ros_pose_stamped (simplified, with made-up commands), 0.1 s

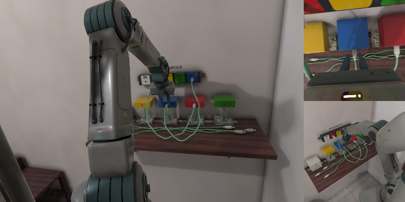R 587 216 142, 34 13 -93, 36 -93 0, 25. Camera -108 -260 459, 73 59 -33, 59 -80 -12
pose: {position: {x: 0.5873, y: 0.2159, z: 0.1418}, orientation: {x: -0.967, y: -0.178, z: -0.181, w: 0.034}}
gripper: {position: 0.0250}

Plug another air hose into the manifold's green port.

pose: {position: {x: 0.5675, y: 0.2110, z: 0.1788}, orientation: {x: -0.960, y: -0.221, z: -0.169, w: 0.035}}
